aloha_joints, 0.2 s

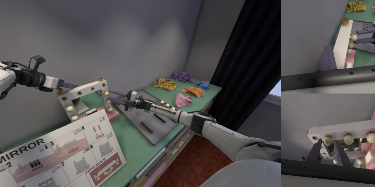R joints 47 35 -57 62 8 34 -23, 705 -138 211, 68 71 19, -9 33 -94, 42. L joints 105 -18 129 34 105 64 -77, 765 30 287, 48 -63 -61, -79 -61 0, 0. Torso joints 397. Base. Head -30 33. Camera 147 -44 567, 73 -42 -55, -50 -87 0
[1.830, -0.319, 2.248, 0.602, 1.825, 1.117, -1.342, 0.00, 0.828, 0.616, -1.002, 1.086, 0.137, 0.600, -0.401, 0.33, 0.397, 0.000, 0.000, 0.000, -0.524, 0.577]

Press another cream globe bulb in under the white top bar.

[1.827, -0.330, 2.254, 0.621, 1.825, 1.121, -1.353, 0.00, 0.722, 0.696, -0.927, 1.207, 0.201, 0.531, -0.402, 0.33, 0.397, 0.000, 0.000, 0.000, -0.523, 0.577]
